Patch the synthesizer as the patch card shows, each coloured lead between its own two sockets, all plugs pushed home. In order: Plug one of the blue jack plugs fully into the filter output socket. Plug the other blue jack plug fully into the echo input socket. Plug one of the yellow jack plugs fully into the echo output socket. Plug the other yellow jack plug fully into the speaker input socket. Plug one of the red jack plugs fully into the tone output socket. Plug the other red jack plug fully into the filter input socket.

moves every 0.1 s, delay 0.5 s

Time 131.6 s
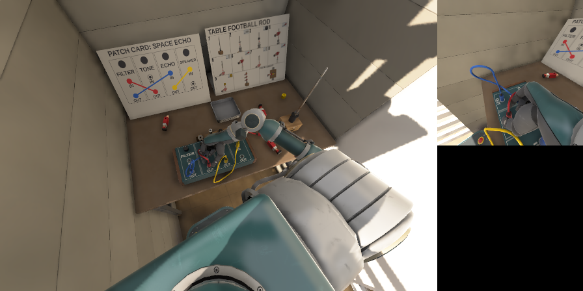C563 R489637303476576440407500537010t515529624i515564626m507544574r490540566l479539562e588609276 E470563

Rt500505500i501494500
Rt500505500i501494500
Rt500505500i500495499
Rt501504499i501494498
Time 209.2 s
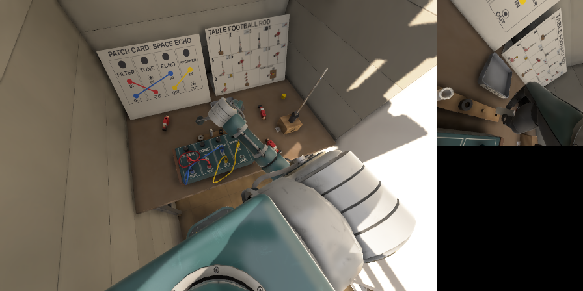C563 R517646357546589501498500600004t517533625i516559626m507544566r490542559l478541553e555627280 E470563

R497503497501500496500m500500501
hold
hold
hold
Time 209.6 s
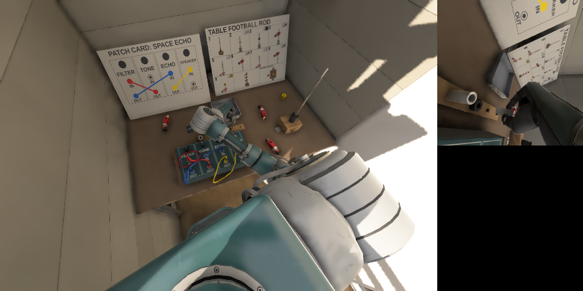C563 R513648356566575502497500600004t517533624i516559626m507544566r490542559l478541553e548627285 E470563

hold
hold
R501500498
hold
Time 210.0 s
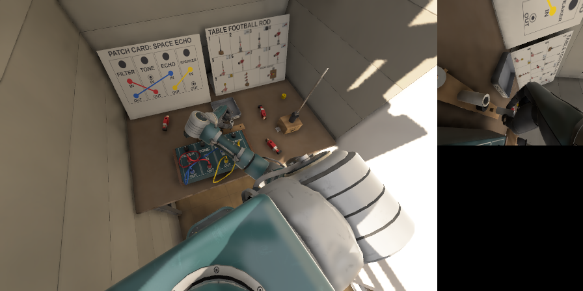C563 R511649355572569502498500600004t517533624i516559625m507544567r490542559l478541553e544629283 E470563

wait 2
R499500498e496501497
R498502497e494503493
R498503497e493504492
R499503498e494503493
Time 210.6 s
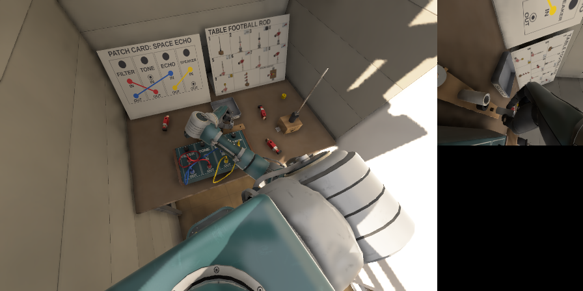C563 R512649354572570502498500600004t517533624i516559625m507544567r490542559l478541553e544629283 E470563

R500503499e496502495
R501503499
R500504499
R500505499
R499505499
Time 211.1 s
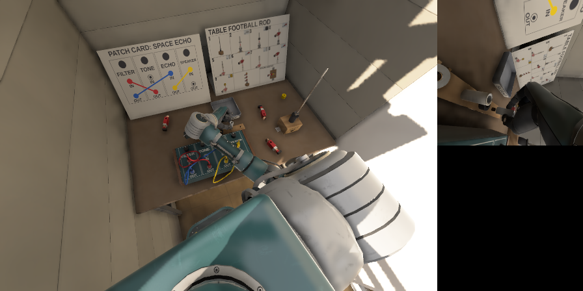C563 R511650354572570502498500600004t517533624i516559625m507544567r490542559l478541553e542630280 E470563

R500504499
R499502499
hold
hold
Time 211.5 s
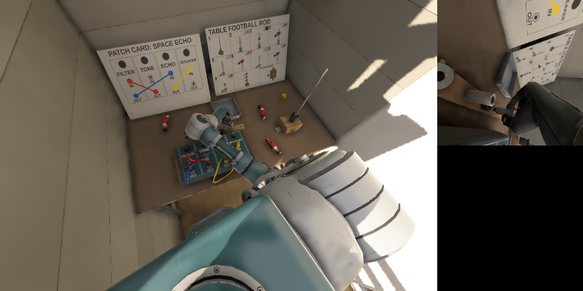C563 R511652354572570502498500600004t517533624i516559625m507544567r490542559l478541553e541630279 E470563

hold
Rt500503500i500497500
Rt501500500i500499500
Rt500499500i500501500
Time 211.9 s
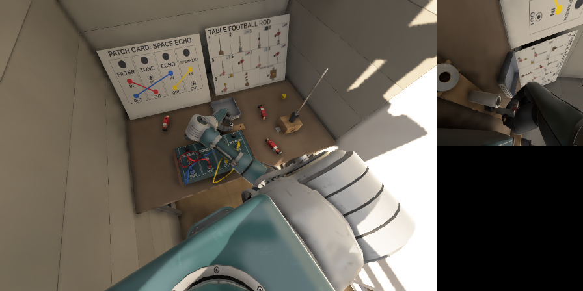C563 R511654354572570502498500600004t517533624i516559625m507544567r490542559l478541553e541630278 E470563

Rt500498499i500502499
Rt500498500
Rt500497500i500503500
Rt499495500i499507500m500500502r500500502l500500502
R500500498m500498504r500498503l501498503
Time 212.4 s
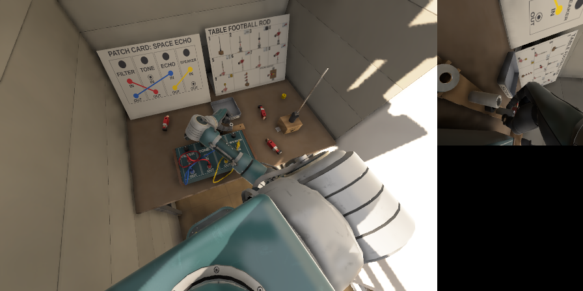C563 R511654354572570502497500600005t517533624i515560626m507544567r490542559l478541553e541630278 E470563

Rt499497500r500498504l501498503
Rm499499504r500498503l500499504
Rr500500502
Rt499500500r500500502l500500502
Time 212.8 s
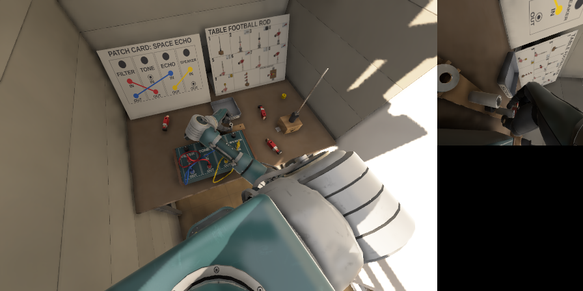C563 R511654354572570502497500600008t517530624i516562625m507544567r490542559l478541553e541630278 E470563

Rm500501502r500500502
Rr500500502
R499495499
R497489499
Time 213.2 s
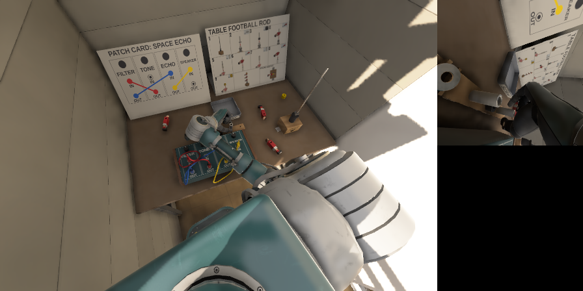C563 R511654354572570502497500600015t516526624i515568625m507542571r490540563l479539557e541630278 E470563

R495483499500500501500
R495481498500499502500e489502496
R496478498500498505500t500493500i500506500e490502492
R498474497499496508500t500489500i500511500
R501472498499495512500
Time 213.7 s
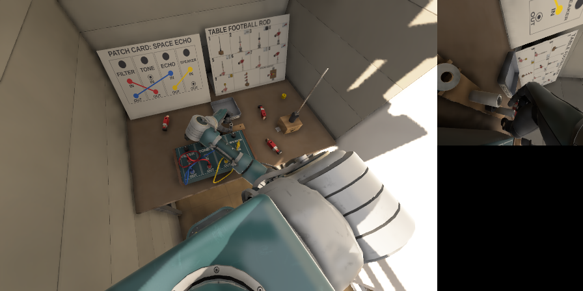C563 R511653354572570502498500600015t515526624i515568625m506543574r490540566l478539559e541630278 E470563

R505473498499494515500
R507476499499494518500
R508480498498493519500
R508484498497493519500
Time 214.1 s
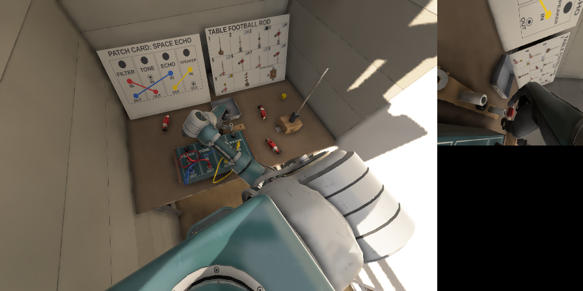C563 R509646354569572503496500600017t515524624i515570625m506543574r490540566l478539559e538631277 E470563

R509485498497494518500
R509487498496494518500
R509488498496494518500
R509489498496494519500
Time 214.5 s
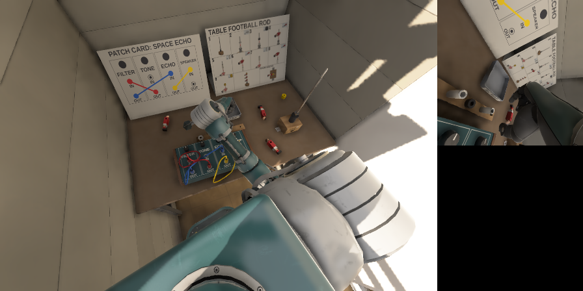C563 R510636354553585506488500599032t515515624i515579625m506543574r490540566l478539559e541631276 E470563

R510490498496494519500
R510492498495494519500
R510492498494494518500
R509492498493494518500
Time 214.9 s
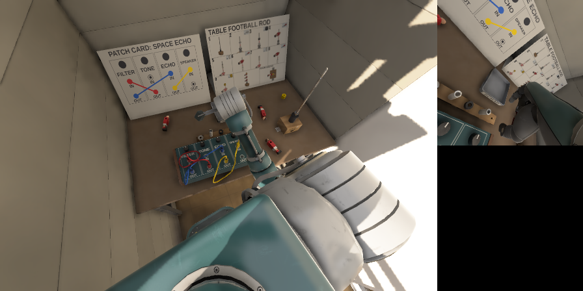C563 R513631353528596506479500598032t515515624i515579625m506543574r490540566l478539559e544631273 E470563

R509492499493494518500e512497506
R509493499493494518500e518496506
R510493498493494518500e517496505
R509494498493495517500e516496504
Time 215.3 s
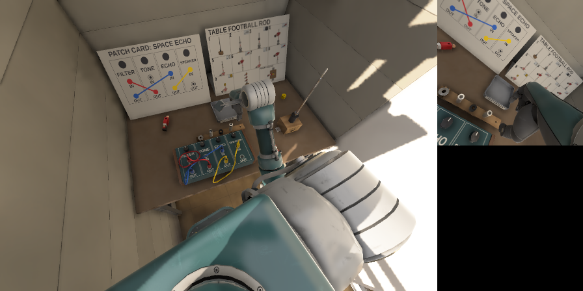C563 R515627353502600501471500596032t515515624i515579625m506543574r490540566l478539559e545631272 E470563

R508494498493495516500e520494503
R506495499494496513500e520494502
R505496499496497510500e516495502
R502497499497498506500e510497501
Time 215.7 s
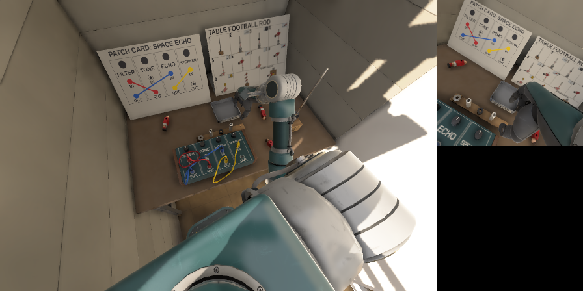C563 R519624352477597491464500593032t515515624i515579625m506543574r490540566l478539559e549630274 E470563

hold
hold
hold
hold
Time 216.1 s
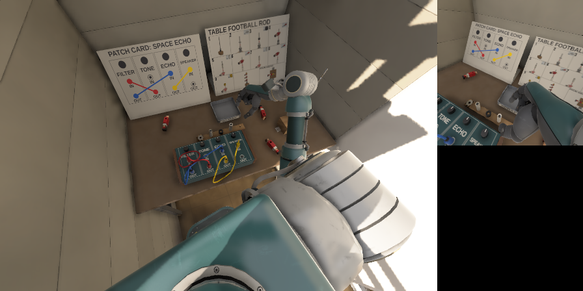C563 R521621352457588480457500590032t515515624i515579625m506543574r490540566l478539559e555628275 E470563

hold
hold
hold
hold
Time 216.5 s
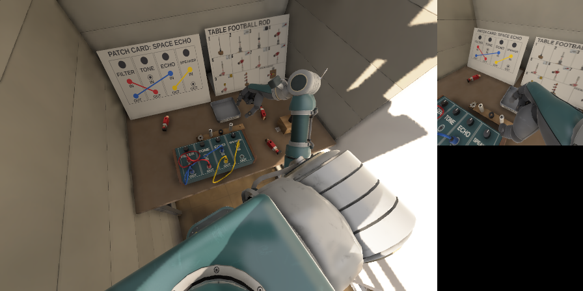C563 R522620352453585476456500590032t515515624i515579625m506543574r490540566l478539559e558627275 E470563

hold
hold
hold
hold
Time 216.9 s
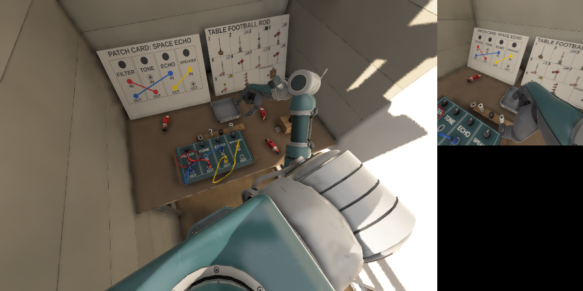C563 R522620352453585476456500590032t515515624i515579625m506543574r490540566l478539559e558627275 E470563

hold
hold
hold
hold
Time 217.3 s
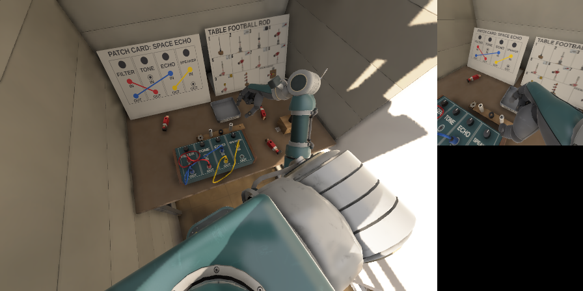C563 R522620352453585476456500590032t515515624i515579625m506543574r490540566l478539559e558627275 E470563

done
